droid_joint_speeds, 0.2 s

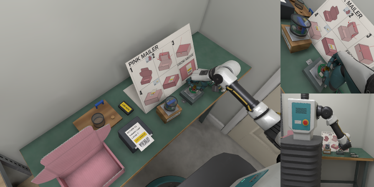R joints 3 35 98 47 -65 -23, 458 -372 892, 2 -3 -100, 90 43 0, 5, tips 18 32 106, 18 60 107, 6 45 62, -10 43 56, -22 41 51. Torso joints 450. Base. Camera 148 205 1738, 44 -32 -84, -57 -82 1

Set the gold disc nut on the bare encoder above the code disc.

[-0.14, -0.41, 0.21, -1.39, 0.00, 1.78, 1.00, 0.000, 0.000, 0.000, 0.000, 0.000, 0.000, 0.000, 0.000, 0.000, 0.000, 0.000, 0.000, 0.000, 0.000, 0.000, 0.000, 0.000, 0.000, 0.00]
